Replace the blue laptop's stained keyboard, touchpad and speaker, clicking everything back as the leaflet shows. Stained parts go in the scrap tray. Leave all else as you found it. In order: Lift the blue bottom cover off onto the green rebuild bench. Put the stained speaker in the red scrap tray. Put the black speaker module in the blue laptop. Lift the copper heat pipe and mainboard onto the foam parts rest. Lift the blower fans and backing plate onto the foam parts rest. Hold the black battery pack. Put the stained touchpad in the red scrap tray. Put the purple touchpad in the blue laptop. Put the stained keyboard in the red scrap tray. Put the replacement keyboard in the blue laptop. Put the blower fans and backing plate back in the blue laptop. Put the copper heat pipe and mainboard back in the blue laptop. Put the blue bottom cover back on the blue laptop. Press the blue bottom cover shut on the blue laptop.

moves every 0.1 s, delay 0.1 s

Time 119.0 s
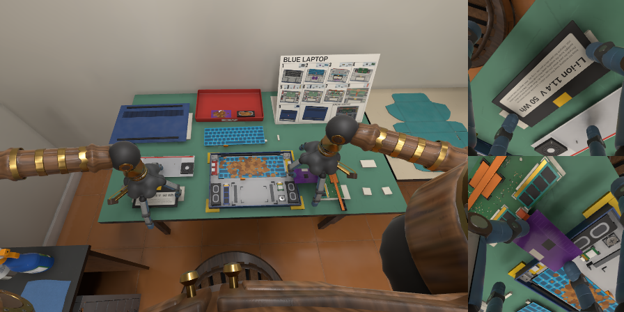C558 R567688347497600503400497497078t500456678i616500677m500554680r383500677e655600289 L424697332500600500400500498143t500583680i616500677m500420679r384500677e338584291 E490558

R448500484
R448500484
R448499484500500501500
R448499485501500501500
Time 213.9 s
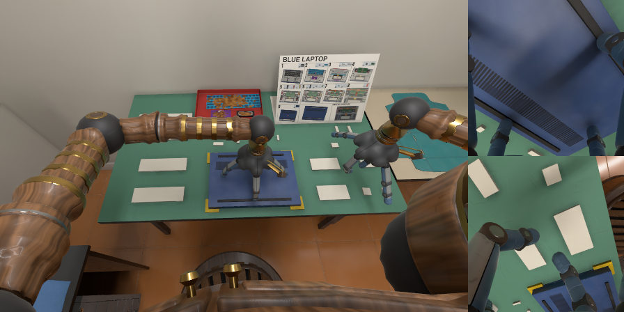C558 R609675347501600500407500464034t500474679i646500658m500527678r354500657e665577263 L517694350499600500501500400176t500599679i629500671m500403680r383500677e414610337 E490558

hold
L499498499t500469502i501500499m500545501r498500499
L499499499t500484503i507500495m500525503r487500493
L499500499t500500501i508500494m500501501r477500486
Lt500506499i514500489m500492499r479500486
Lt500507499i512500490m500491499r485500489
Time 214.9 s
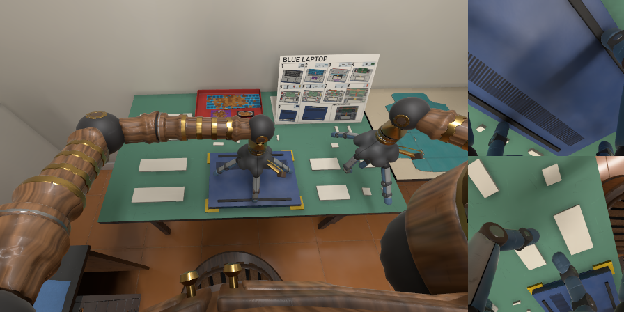C558 R609675347501600500407500464034t500474679i646500658m500527678r354500657e665577263 L517694351499600500501500400192t500605679i646500658m500393679r356500659e414610338 E490558

L499494498m500503501
L499483499t500499500
L499472499t500498501
L494466497i502500498e494483506
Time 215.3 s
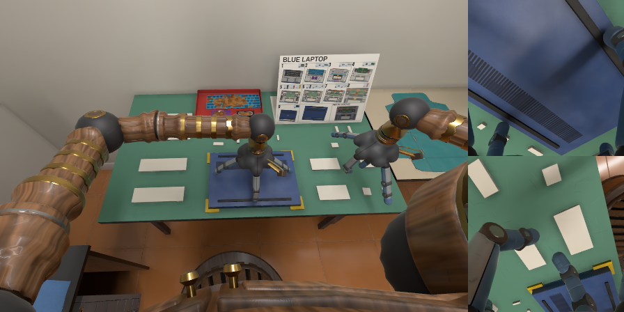C558 R609675347501600500407500464034t500474679i646500658m500527678r354500657e665577263 L516690350499600500501500400193t500607678i644500659m500395679r355500657e414609338 E490558

L486466494e487482504
L474471490e476486499
L464478486e467490494
L459482484
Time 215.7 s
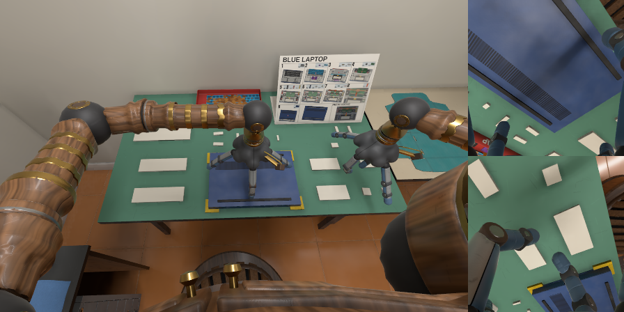C558 R609675347500600500407500464034t500474679i646500658m500527678r354500657e664577263 L508675348500600501501501400190t500605679i644500659m500395679r355500657e402601338 E490558

L458482484
L458483484
L462484485e464492486
L476491490e479493492
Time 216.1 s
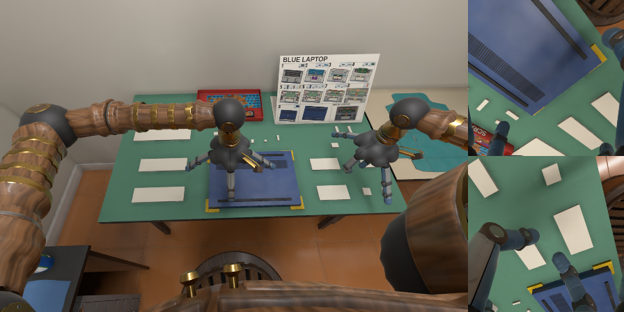C558 R610675347501600500407500464034t500474679i646500658m500527678r354500657e665577263 L493668342500600501501501400190t500605679i644500659m500395679r355500657e389600333 E490558

L491497496e495496499
hold
hold
hold
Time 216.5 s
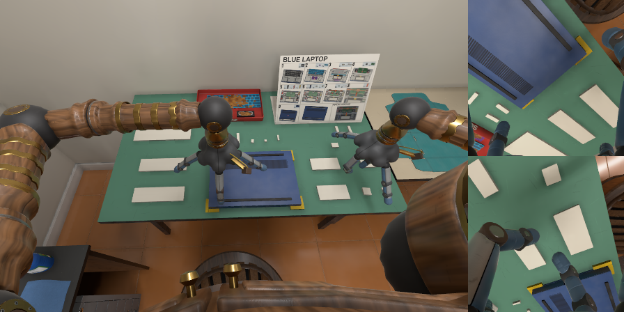C558 R610675347500600500407500464034t500474679i646500658m500527678r354500657e665577263 L487666340500600500501500400190t500605679i644500659m500395679r354500657e383597331 E490558

hold
hold
hold
hold
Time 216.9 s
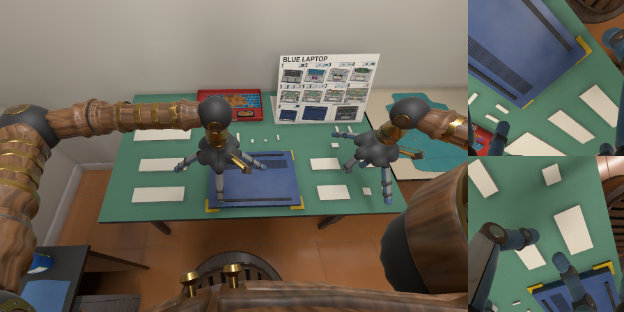C558 R610675347501600500407500464034t500474679i646500658m500527678r354500657e665577263 L487666340499600500501500400190t500605679i644500659m500395679r354500657e384597332 E490558

hold
hold
hold
hold
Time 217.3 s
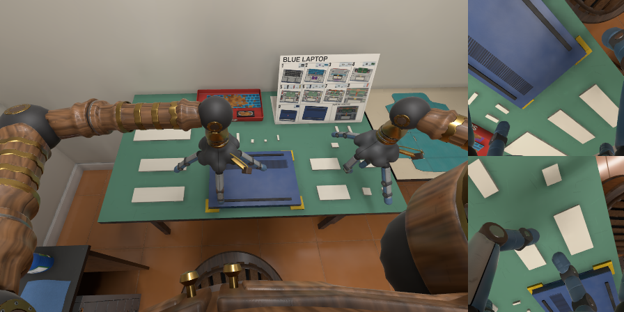C558 R610675347501600500407500464034t500474679i646500658m500527678r354500657e665577263 L487666340499600500501500400190t500605679i644500659m500395679r354500657e383597332 E490558

hold
hold
hold
hold
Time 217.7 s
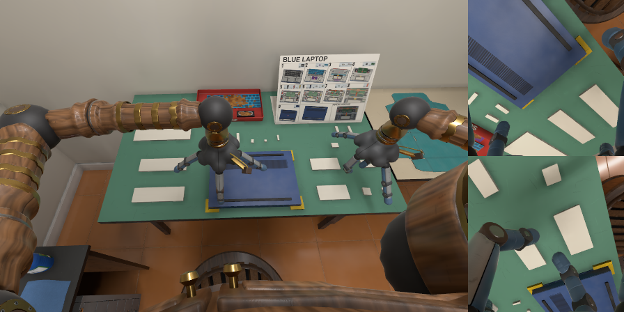C558 R610675347501600500407500464034t500474679i646500658m500527678r354500657e665577263 L487666340499600500501500400190t500605679i644500659m500395679r354500657e383597332 E490558

done
